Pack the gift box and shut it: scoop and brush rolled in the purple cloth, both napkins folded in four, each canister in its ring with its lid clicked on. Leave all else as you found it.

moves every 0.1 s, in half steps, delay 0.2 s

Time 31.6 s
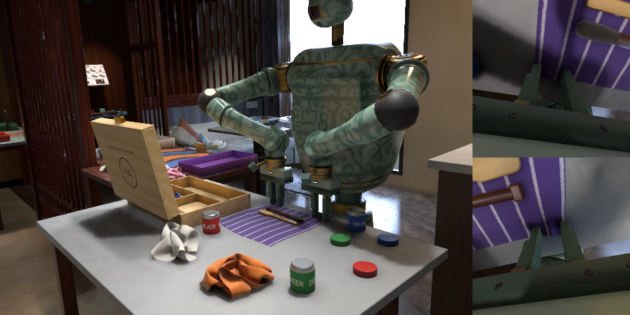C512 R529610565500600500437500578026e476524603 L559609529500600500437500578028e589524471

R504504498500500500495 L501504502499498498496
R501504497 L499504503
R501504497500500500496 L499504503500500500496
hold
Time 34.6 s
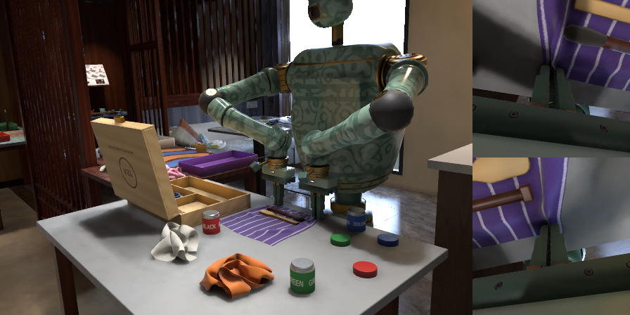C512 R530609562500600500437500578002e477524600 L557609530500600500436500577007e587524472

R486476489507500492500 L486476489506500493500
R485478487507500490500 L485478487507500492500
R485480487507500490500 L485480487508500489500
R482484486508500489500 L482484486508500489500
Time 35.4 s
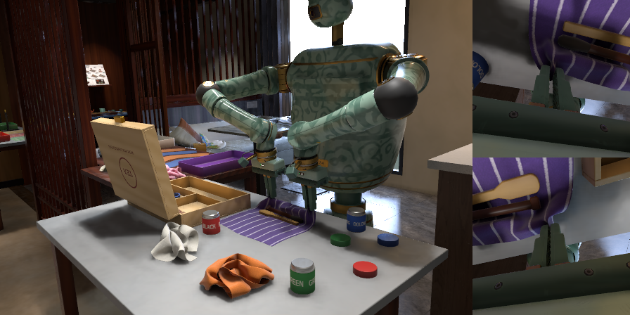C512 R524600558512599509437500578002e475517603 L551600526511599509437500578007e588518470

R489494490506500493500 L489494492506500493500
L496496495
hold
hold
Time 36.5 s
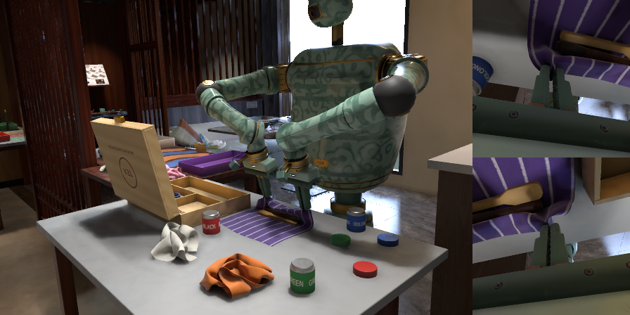C512 R520599555519597515437500578002e475517603 L547598522519597516437499578007e587517470

hold
hold
R498498501503500496500 L499496498502500495500
R495494498506500493500 L497492495505500491500
R489490496510500489500 L494488492508498489500
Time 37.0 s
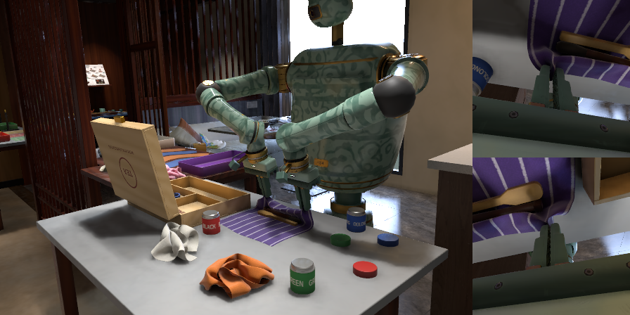C512 R520598554519597515437500578002e475517603 L547598522519597516437499578007e587517470

R487488495513498485500 L492488488511498486500
R484490494514498482500 L491490485514500482500
R483494492514500482500 L489492485514500482500
R484500490513500485500 L487498486512500483500
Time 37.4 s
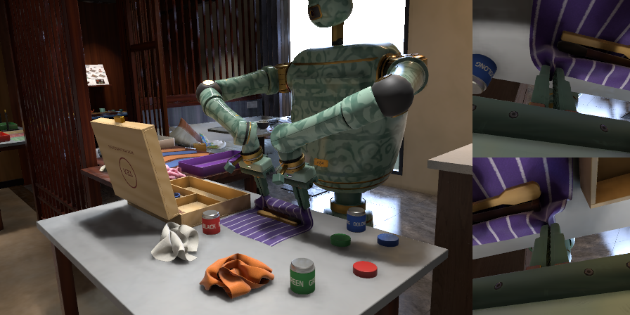C512 R519597554525594521437500578002e475517602 L546597521525595520436500577007e586516471

R484502490511500486500 L487502486510500484500
R484504490511500486500 L487504486510500484500
R486504489511500486500 L487504486511500486500
R488502493510500489500 L490502489508500489500
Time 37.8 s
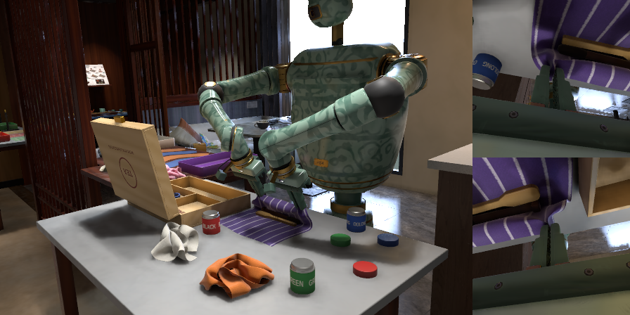C512 R515596552538587531437500577002e477518598 L543596517538587531437500577007e582517473

R491502495507500492500 L494502492505500491500
hold
hold
R499500503501500502500 L502498499500500500500
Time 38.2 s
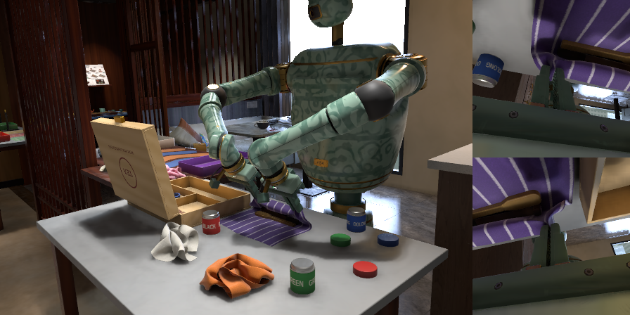C512 R512597550546581537437501577002e480520594 L540596515545581537436500577007e577519477

hold
hold
R497502499 L500504496498500501500
R494506496499500503500 L496506491496500502500
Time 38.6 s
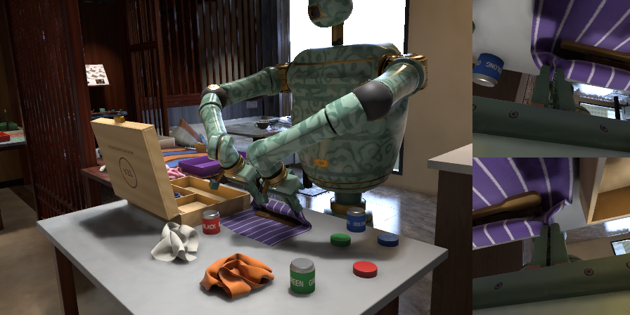C512 R512597550546581537437500577002e480520594 L540596515546581538436500577007e577519477

R489510492498500505500 L490510489495502503500
R486512489498500505500 L487512486495502503500
R484514490496500506500 L487514486495500504500
R486514489496498506500 L488516488494500507500
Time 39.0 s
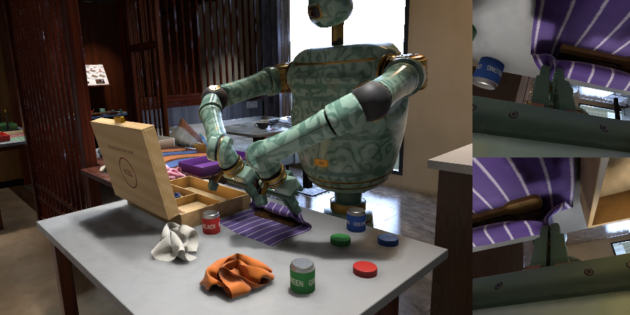C512 R511598549545581537437500578002e480521593 L539597514545581537436500577007e576520477

R486516489495500509500 L488516488493500508500
R487518491495500509500 L488516488492502506500
R489514492494500507500 L489514492494502505500
R493510494 L493510494495500504500
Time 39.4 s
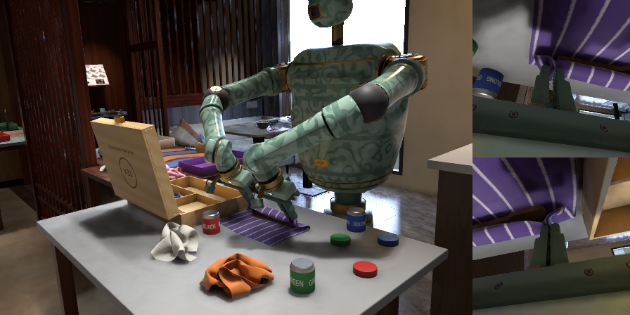C512 R507601546541584534437500577002e482522591 L536601511541585534437500577007e575521478

R496506497497500504500 L496506497
hold
hold
hold
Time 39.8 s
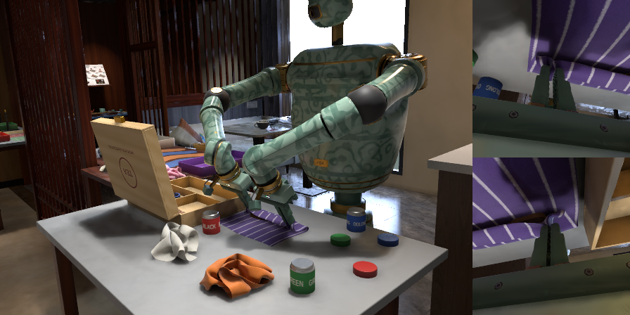C512 R506604544539586532437500577002e482523591 L534603510539587531437501578007e575521479

L502498499
hold
hold
hold
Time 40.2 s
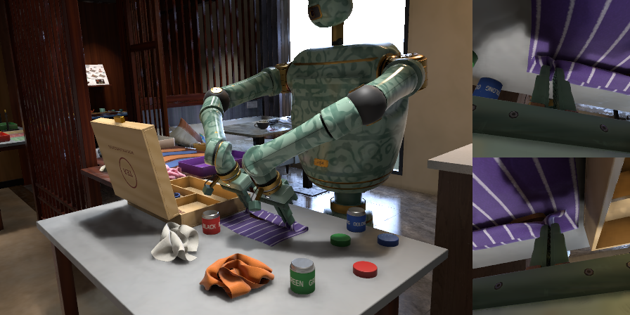C512 R506604544538587532437500577002e482523591 L534603510539587531437501578007e575521479

hold
hold
R501498502500500500510 L500500500500500500505
hold
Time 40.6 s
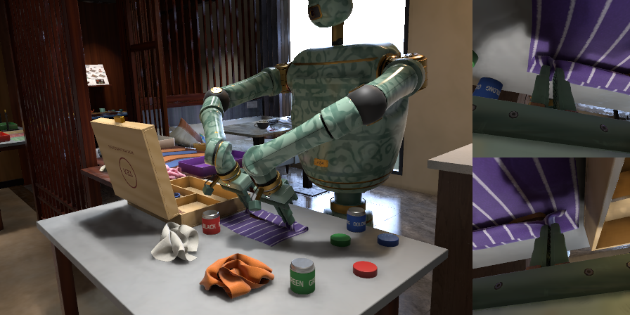C512 R506604544538587532437500577002e482523591 L534603510539587531437501578007e575521479

L501498502
hold
hold
hold
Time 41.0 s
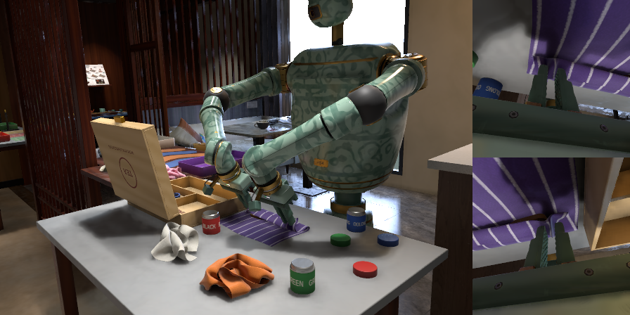C512 R506604544538587532437500577012e482523591 L534603510539587531437501578012e575522479

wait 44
R500500500500500500512 L502500499500500500512
hold
hold
L501498502
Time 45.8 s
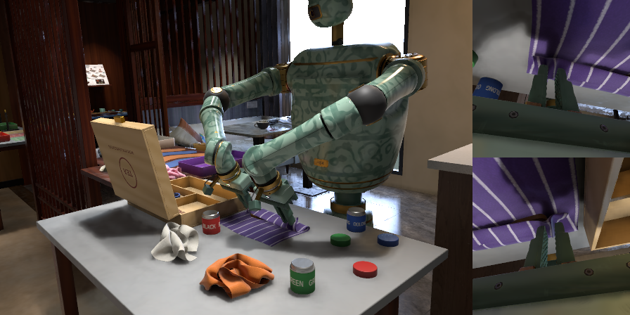C512 R506604544538587532437500577017e482523591 L534603510539587531437501578023e575521479

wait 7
L501498502
hold
hold
R500498500 L500498500
R496490497497500504500 L496492495497500504500
R489482492494500507500 L489484490495500509500
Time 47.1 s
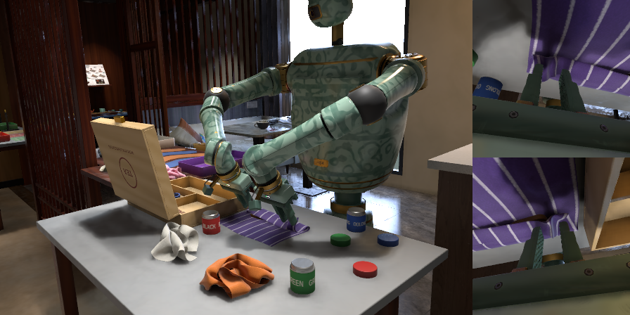C512 R506604544538587532437500577024e482523591 L534603510539587531437501578024e575521479

R480474485491500513500 L482476484492500515500
R474470481486500518504 L476472478486500518504
R470474479483500519500 L472472473483500521500
R470480479482500522504 L472478473482500524508
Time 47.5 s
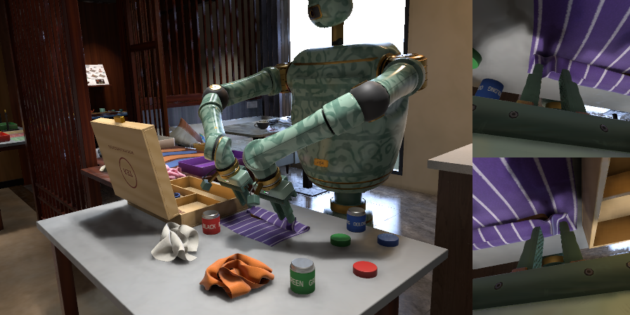C512 R503601542534590528437499577024e481520592 L532600508534590528437500578024e576519477

R467484478482500524500 L472482473482500524500
R470484479482500524503 L475484474482500524503
R468484479480500523500 L474484472482500522500
R469486481482500522500 L475484474482500522500
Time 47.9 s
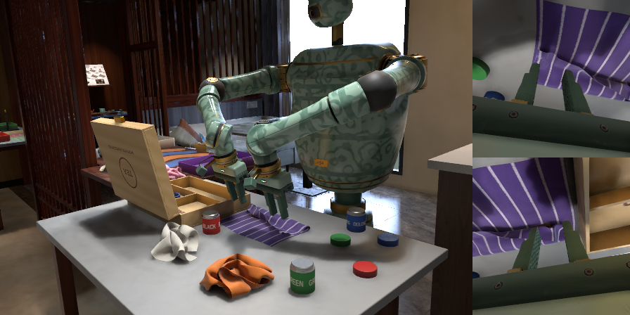C512 R497597538521596517437500577032e478514594 L526596503520596517437500578032e579513475

R475488485484500518500 L479486479484500518500
R483490488489500514500 L486492484489500514500
L492496493
R497498499499500503503
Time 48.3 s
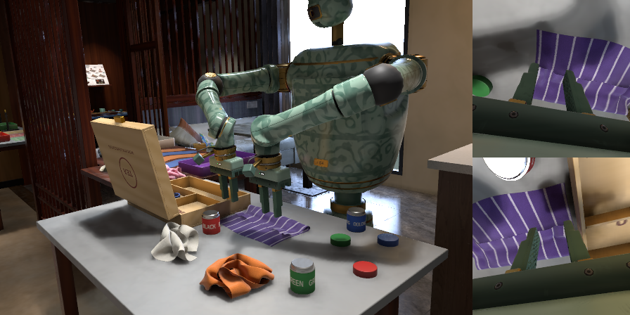C512 R490593533503600503437500577035e477510597 L520592497503600502437500578035e581510473

R500500500 L500498500
hold
hold
hold
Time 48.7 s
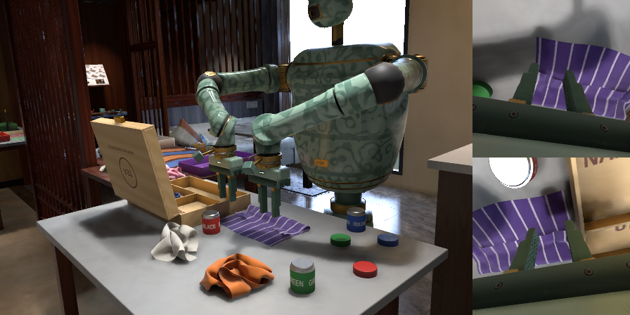C512 R489593532500600501437500577038e476509597 L519592495500600500437500578035e582509472

R494504496 L496506497
R488510493498500501500 L492514493
R482520489 L490522487
R479528488 L487530486498500501500
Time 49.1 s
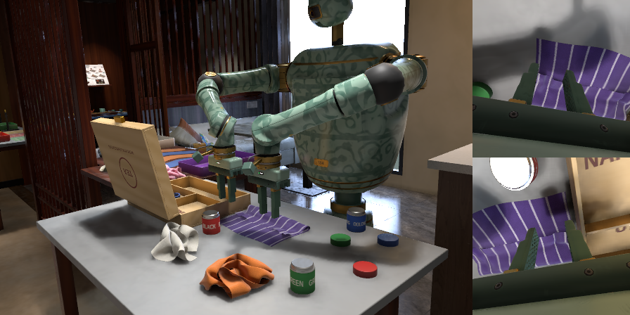C512 R488593532500600501437500577038e477510597 L519593495500600500437500577035e582510473

R484534490 L491534491
R492538493 L496536495
R499542498 L497538499
R500540500 L498538501
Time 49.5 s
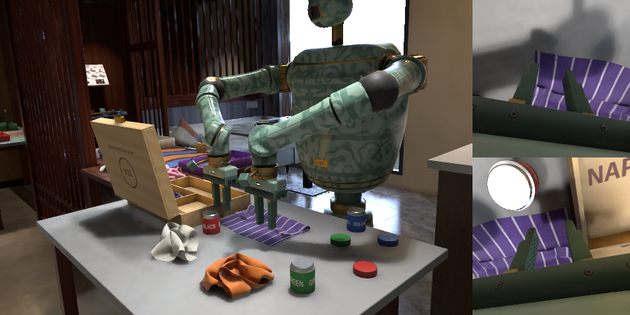C512 R484600529500600500437500577038e478514595 L516600492500600500437500577035e580514474

R500532500 L500530500
R500522500 L502522499
R501512502
L501502502
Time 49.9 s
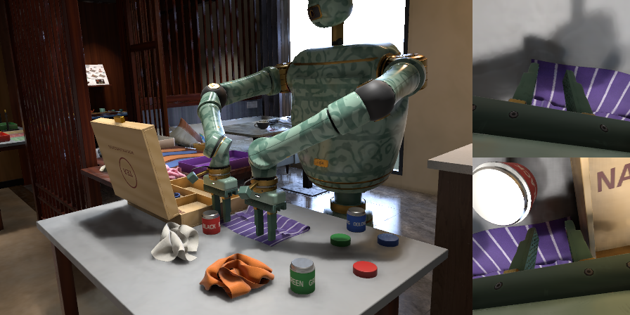C512 R484608529500600500436500577038e480519593 L516607492500600500437500577035e578519476

hold
R500498500
R500498500499502498500
R500500500 L500502500
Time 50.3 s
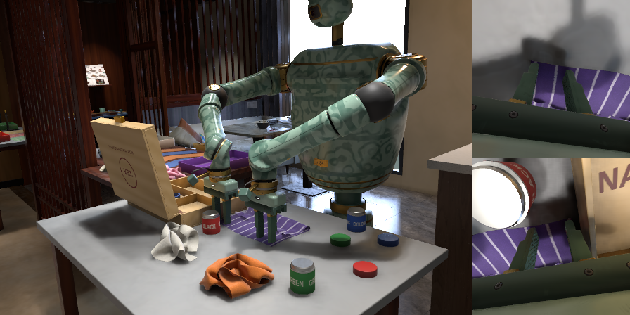C512 R484609529500600500436500577038e480520593 L516608492500600500437500577035e578520476

R501504502500500500500 L500504500
R503506501 L501506502
R502506499500500500495 L503506501500500500497
R502506499 L501504502
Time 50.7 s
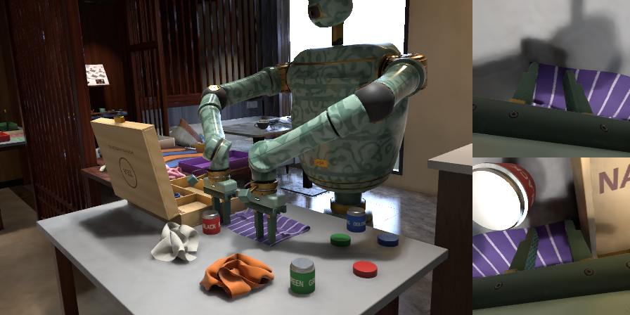C512 R484610529500600500437500578038e480521593 L516609492500600500437500577035e578520476

R502506499500500500492 L498504501500500500497
L498504501500500500495
R504504498500500500497 L500506500500500500493
L500506500
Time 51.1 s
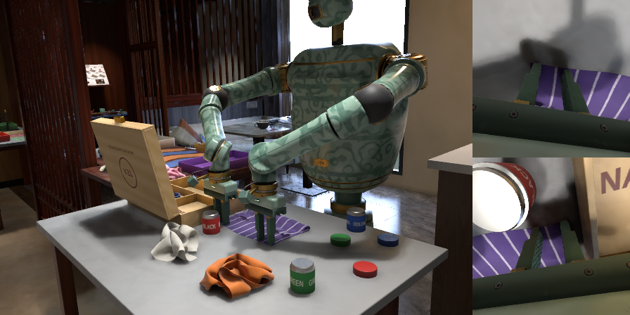C512 R484610529500600500437500578027e481521593 L516610493500600500437500578027e578521477

R504506498499500498496 L501506502500500500497
L499506503
R501504497500500500495 L498504501500498500495
R503504496 L498504501
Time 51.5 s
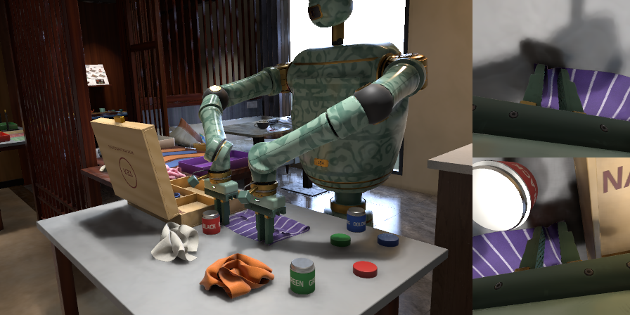C512 R485610529500600500437500578020e481521592 L516610493500600500437500578020e577521477

R503504496500500500496 L500504500500500500496
L499504503
R502506499499500498497 L499504503500500500497
hold
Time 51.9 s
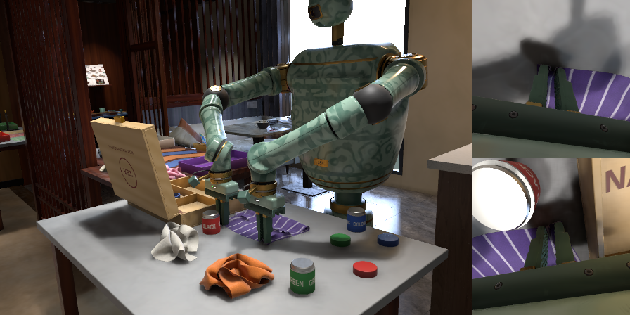C512 R485610528500600500437500578011e481521592 L515610493500600500436500577011e577521477

R502504499500500500497 L500506500500500500497
hold
R500506500 L500504500
R502506499
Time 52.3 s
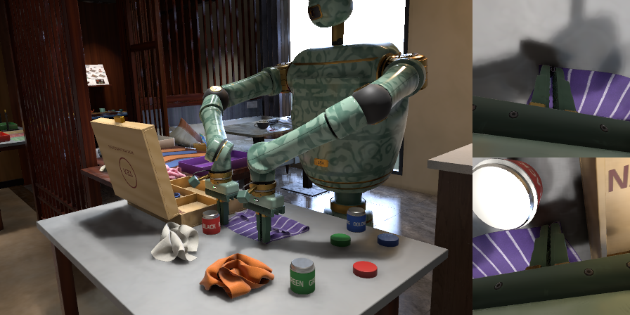C512 R485610527500600500437500578002e481522591 L515610494500600500436500577006e577521477

L498506501
hold
L500504500
R500504500
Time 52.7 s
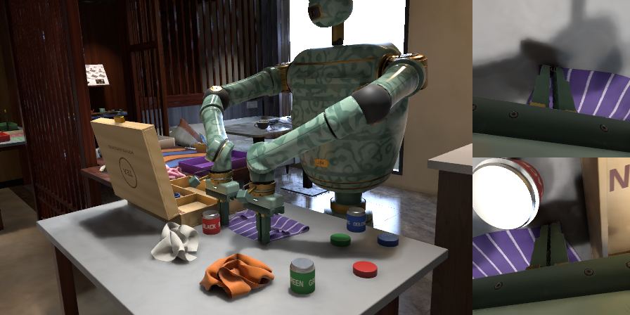C512 R486610527500600500437500578002e482522591 L515610494500600500436500577006e576521478

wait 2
R504496503 L503496501
R504488505500498500500 L503486501
R505474506 L505474502
R509464509 L509464505
R510462511498500501500 L512462507498500501500
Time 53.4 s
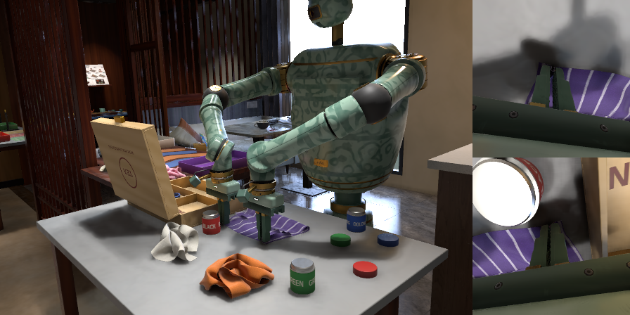C512 R486609528500600500437500577002e481521592 L515609494500600500437500577006e577520477

R513464514497500504500 L516464510497500504500
R514466516497500504500 L517466512497500504500
R517468518497500504500 L519468513497500504500
R517470518497500504500 L522470514497500504500
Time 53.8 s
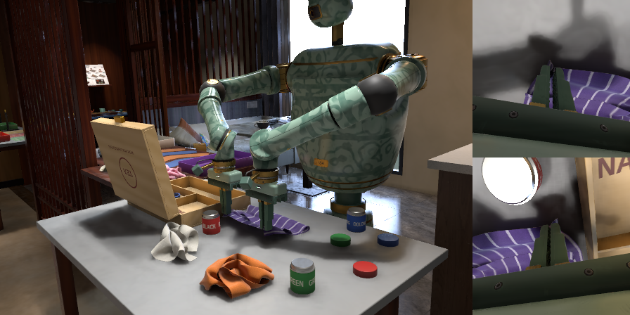C512 R488602530499600498436501577002e478515595 L517601496498600499437500577006e579515474

R520472519498500505500 L523472516497500504500
R521474521496500506500 L526476517495500504500
R524478522496500506500 L529478520495500504500
R524480524496500506500 L527480520495500504500
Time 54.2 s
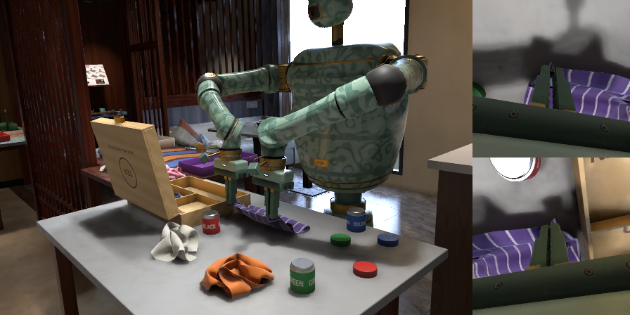C512 R492595533496600495436501577002e476510598 L521594499495600497437499578006e583510472

R525480526496502506500 L529482520495500504500
R525484526496502506500 L529484520494500505500
R525486526496500506500 L530486521494498505500
R525490526497500508500 L532490521494498505500
